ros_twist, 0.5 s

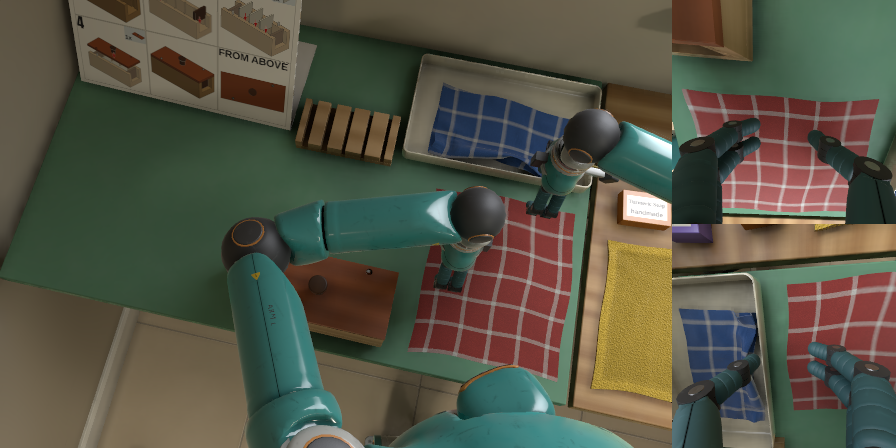R 527 -87 84, 8 -1 -100, -99 13 -8, 51, tips 0 -35 145, 12 34 146, -12 34 146. L 391 61 70, 1 0 -100, 99 -12 1, 51, tips 0 35 145, 12 -34 147, -12 -34 147. Base. Camera 95 217 1121, 31 3 -95, 9 -100 -1

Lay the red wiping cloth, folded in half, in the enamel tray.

right_twist: {linear: {x: -0.225, y: -0.055, z: -0.032}, angular: {x: 0.00, y: 0.11, z: 0.00}}
right_gripper: {position: 0.052}
right_thumb: {thumb_x: 0.000, thumb_y: 0.000, thumb_z: 0.000}
right_index: {index_x: 0.000, index_y: 0.000, index_z: 0.000}
right_middle: {middle_x: 0.000, middle_y: 0.000, middle_z: 0.000}
left_twist: {linear: {x: 0.000, y: 0.000, z: 0.000}, angular: {x: 0.00, y: 0.00, z: 0.00}}
left_gripper: {position: 0.052}
left_thumb: {thumb_x: 0.000, thumb_y: 0.000, thumb_z: 0.000}
left_index: {index_x: 0.000, index_y: 0.000, index_z: 0.000}
left_middle: {middle_x: 0.000, middle_y: 0.000, middle_z: 0.000}
cmd_vel: {linear: {x: 0.000, y: 0.000}, angular: {z: 0.000}}
